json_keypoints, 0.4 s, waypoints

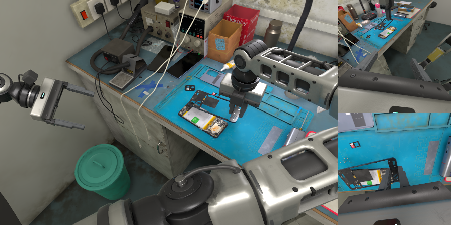R 278 -506 822, 0 -1 -100, -84 -54 0, 20. L 453 -102 904, -41 -77 -49, -78 57 -26, 90. Camera -8 -188 1353, 58 -20 -79, -44 -89 -9
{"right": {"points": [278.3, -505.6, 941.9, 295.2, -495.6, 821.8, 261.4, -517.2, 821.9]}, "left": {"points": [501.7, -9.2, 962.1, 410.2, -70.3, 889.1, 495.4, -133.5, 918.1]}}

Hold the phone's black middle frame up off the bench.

{"right": {"points": [362.0, -397.1, 974.7, 371.4, -382.0, 854.7, 353.2, -412.3, 854.7]}, "left": {"points": [497.7, -5.3, 926.4, 406.2, -87.2, 878.0, 503.0, -134.5, 900.0]}}
